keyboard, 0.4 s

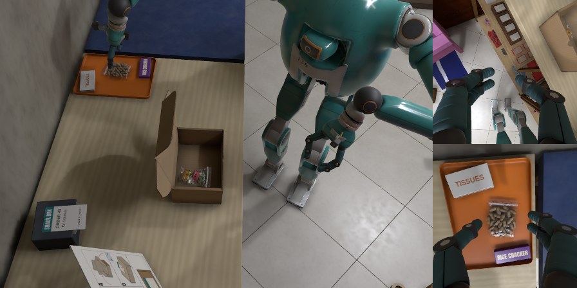R -333 1090 1180, -24 97 6, 8 -5 100, 78, tips 0 -48 146, 12 47 146, -12 47 146. L 334 1020 687, -41 88 -23, -79 -21 58, 35, tips 0 27 145, 12 -25 146, -12 -26 146. Base. Camera 1171, 3 81 59, 100 -4 0

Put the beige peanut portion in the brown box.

R> d6 f51 s4 e6
